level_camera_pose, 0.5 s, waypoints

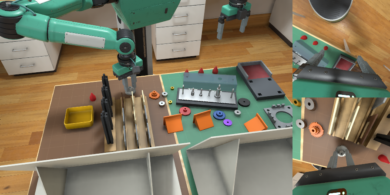R -96 644 760, 0 100 0, -82 0 -58, 26. L 338 520 944, 0 100 0, 90 0 43, 110. Camera 673, -3 68 73, 100 5 0
R476661440500600500418500442026 L585630486500600500590500543110

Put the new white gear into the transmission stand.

R476659440500600500418500442000
